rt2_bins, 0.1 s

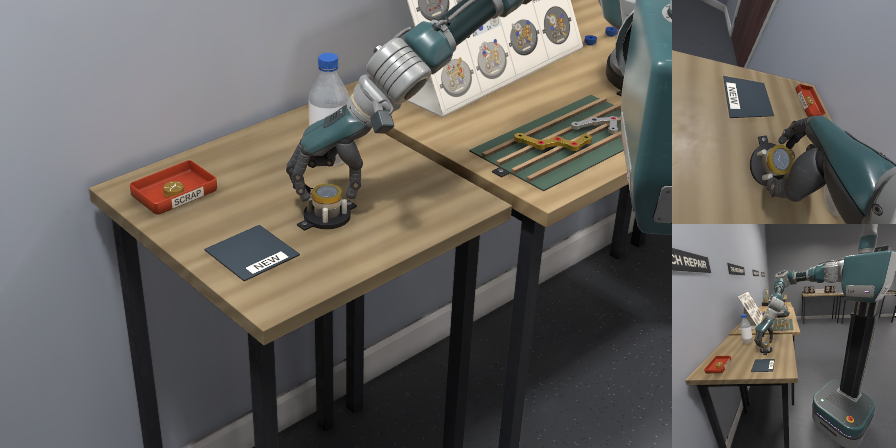R 493 -288 47, -1 -2 -100, 100 6 -2, 54, tips 15 12 124, 24 81 125, 6 81 126, -10 41 65, -22 39 59. Base. Camera 275 1134 946, 12 -82 -56, -99 -14 -1

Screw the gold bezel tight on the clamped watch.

0 128 128 128 128 128 150 112 128 128 128 128 128 128 128 128 128 128 128 128 128 128 128 128 128 128
